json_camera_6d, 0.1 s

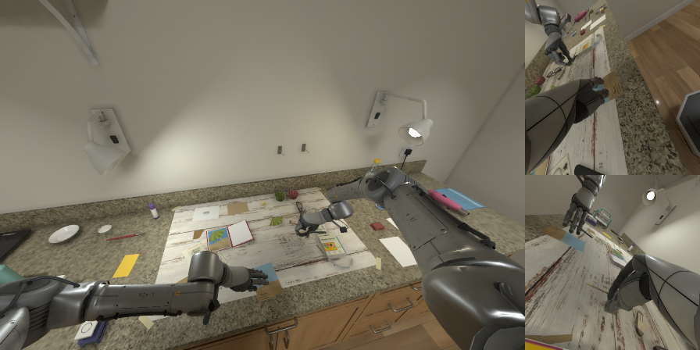R 184 289 842, -33 80 50, -94 -28 -17, 0, tips 19 47 123, 20 58 123, 7 48 70, -11 45 61. L -84 431 626, -11 87 48, -88 14 -46, 39, tips 30 -105 101, 29 -155 105, 5 -166 110, -19 -153 110. Camera 1625, 0 -85 -53
{"right": {"position": [0.184, 0.289, 0.842], "rotation": [-0.002, 0.529, -0.848, -0.944, -0.280, -0.173], "gripper": 0.000, "thumb": [0.019, 0.047, 0.123], "index": [0.020, 0.058, 0.123], "middle": [0.007, 0.048, 0.070], "ring": [-0.011, 0.045, 0.061]}, "left": {"position": [-0.084, 0.431, 0.626], "rotation": [0.466, 0.468, -0.751, -0.878, 0.138, -0.458], "gripper": 0.039, "thumb": [0.030, -0.105, 0.101], "index": [0.029, -0.155, 0.105], "middle": [0.005, -0.166, 0.110], "ring": [-0.019, -0.153, 0.110]}}

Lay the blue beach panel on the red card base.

{"right": {"position": [0.184, 0.289, 0.840], "rotation": [-0.002, 0.529, -0.849, -0.944, -0.280, -0.173], "gripper": 0.000, "thumb": [0.020, 0.051, 0.121], "index": [0.020, 0.054, 0.122], "middle": [0.007, 0.048, 0.070], "ring": [-0.011, 0.045, 0.061]}, "left": {"position": [-0.083, 0.446, 0.638], "rotation": [0.467, 0.472, -0.748, -0.876, 0.130, -0.464], "gripper": 0.039, "thumb": [0.031, -0.105, 0.101], "index": [0.029, -0.155, 0.105], "middle": [0.004, -0.166, 0.110], "ring": [-0.019, -0.157, 0.105]}}
